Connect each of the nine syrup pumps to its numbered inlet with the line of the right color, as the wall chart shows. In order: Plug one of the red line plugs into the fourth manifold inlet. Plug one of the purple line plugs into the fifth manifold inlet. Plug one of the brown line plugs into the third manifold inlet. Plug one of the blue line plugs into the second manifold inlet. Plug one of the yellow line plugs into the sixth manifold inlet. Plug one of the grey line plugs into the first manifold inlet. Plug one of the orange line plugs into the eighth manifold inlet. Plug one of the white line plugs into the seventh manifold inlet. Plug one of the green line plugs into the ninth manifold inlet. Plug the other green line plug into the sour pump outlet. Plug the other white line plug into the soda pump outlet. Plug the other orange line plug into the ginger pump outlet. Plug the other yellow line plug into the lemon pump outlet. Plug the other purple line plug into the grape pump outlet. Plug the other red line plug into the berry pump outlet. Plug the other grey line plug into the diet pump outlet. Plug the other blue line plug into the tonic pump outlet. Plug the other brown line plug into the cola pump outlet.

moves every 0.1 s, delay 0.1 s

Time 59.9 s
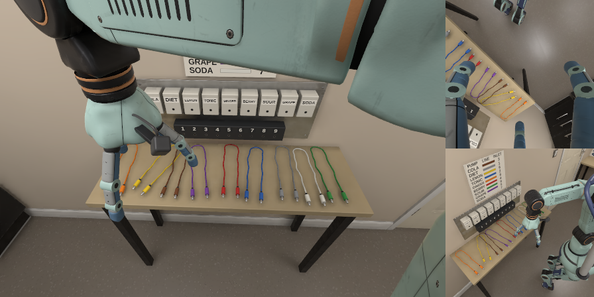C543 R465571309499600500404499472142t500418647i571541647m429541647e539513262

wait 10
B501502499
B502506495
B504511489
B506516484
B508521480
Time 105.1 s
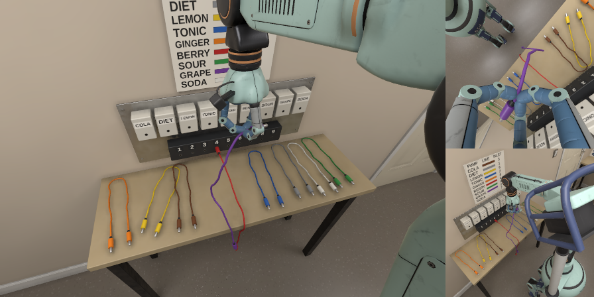C543 R512572342505599491446510583001t500487632i501502632m492506631e542514267

R507447493504466505500
R507445492506466504500
R507446492508466503500
R510453492508466502500
R512470493505467501500
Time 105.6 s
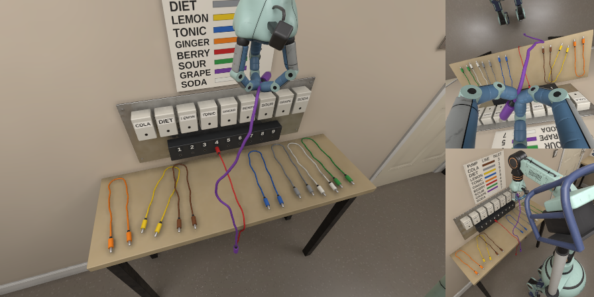C543 R516544338500600505406498534001t500487632i501502632m492506631e546512259

R510508499498468499500
R508545505492471497500
R506561508491475497500
R505564507493478498500i477485473
R504563506496486499500m522487477
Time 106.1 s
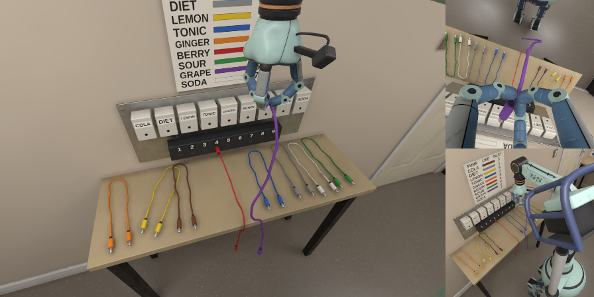C544 R521564340502600495401501483001t500487633i501502632m492505631e545512259

R504563508499494500500
R502561512
R501560514502500501500
R499560518505500501500
R497558521506500502500
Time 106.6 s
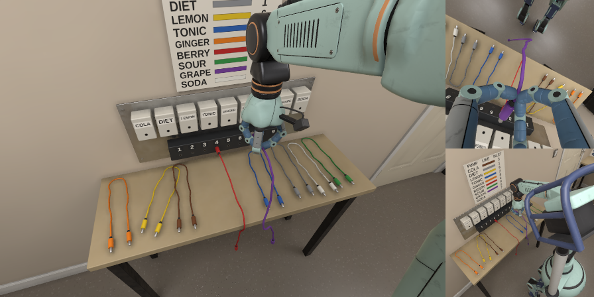C543 R522598347501600497403500477001t500487633i501502632m492505631e543514267

R494556526506500502500
R493555530507501502500
R491552533507501502500
R490550535506500501500
R489551537505500501500
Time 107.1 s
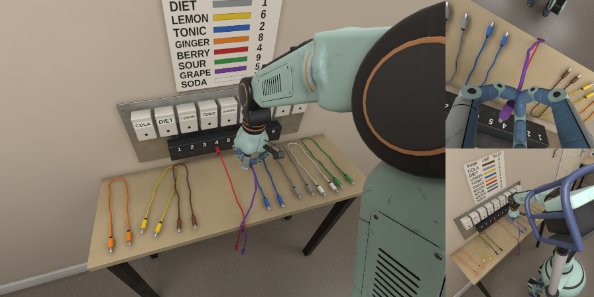C543 R518628363499600506403500477001t500487633i501502632m492505631e538521287

R488550538505501502500
R488547540504501501500
R488542541
R488532538
R490518531
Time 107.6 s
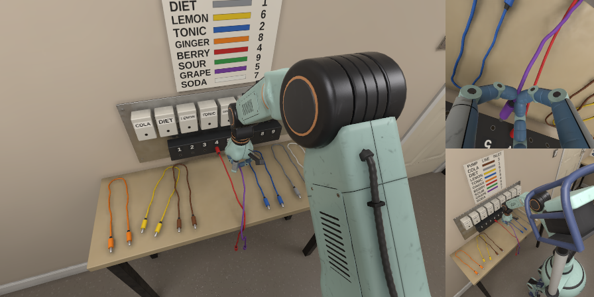C543 R512652384498600510403500478001t500487633i501502632m492505631e532539309

R495507517
R498501506t500519485i478485475m521487479
Rt500517487i480487478m519488482
Rt500514490i484489484m515491487
Rt500510493i488491489m511493491
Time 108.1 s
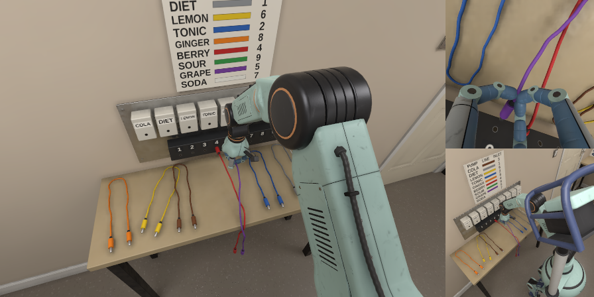C543 R510654389498599511402500478001t500487633i501502632m492505631e531542312

hold
Rm511493491
Rt500511493
R499498504
R498495510
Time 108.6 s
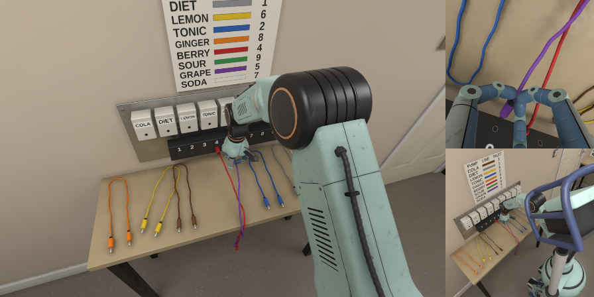C543 R510654389498599511402500478002t500486633i501503632m491506632e530542313

R497495513
R497499512
R497501510
R497501508
R498502506
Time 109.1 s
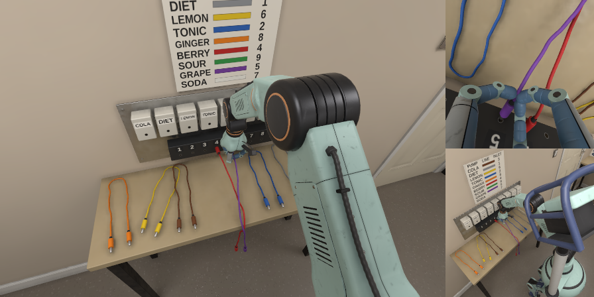C543 R509653395498599511402500478002t500486633i501503632m491506632e530546316

R498502505
R498500505
R498499505t500512492i486490487m513492490
R499499506503500501500t500514490i484489484m515491487
R499498507506500502500t500516488i482488481m517490484
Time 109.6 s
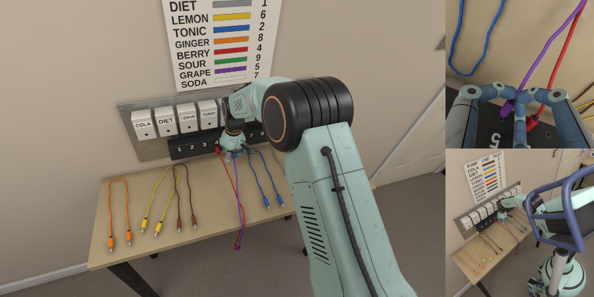C543 R508653397497599512402500478002t500486633i501503632m491506632e529547317

R499497506506500502500t500518487i480486478m519488482
Rt500519485i478485475m521487479
Rt500521484i476484472m523486477
R499501506501499500500
R499500506
